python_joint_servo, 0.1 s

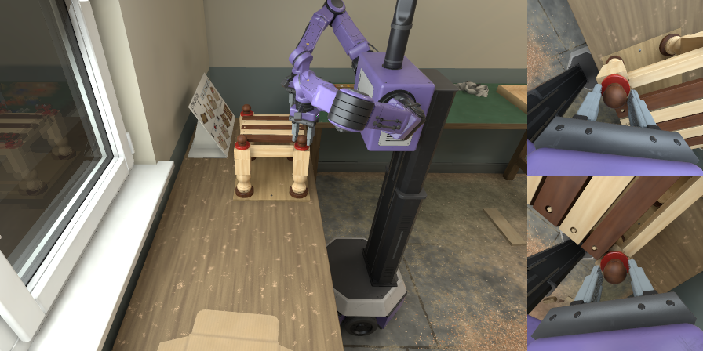R joints 148 46 43 135 96 79 -11, 351 -163 267, -1 0 -100, 82 -57 0, 48. L joints 121 42 71 129 -43 -92 -11, 351 96 265, 0 0 -100, 86 -50 0, 48. Torso joints 828. Base. Camera 472 1174 897, 2 -80 -60, -100 -2 0
right.servo_j([2.577, 0.801, 0.754, 2.349, 1.680, 1.380, -0.194])
right.gripper.move(0.048)
left.servo_j([2.113, 0.727, 1.233, 2.260, -0.752, -1.613, -0.188])
left.gripper.move(0.048)
torso.move(0.828)
base.move(0.000, 0.000, 0.000)

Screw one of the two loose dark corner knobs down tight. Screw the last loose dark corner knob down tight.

right.servo_j([2.562, 0.819, 0.769, 2.354, 1.656, 1.392, -0.833])
left.servo_j([2.235, 0.683, 1.123, 2.253, -0.719, -1.516, 0.365])
base.move(0.000, 0.000, 0.001)
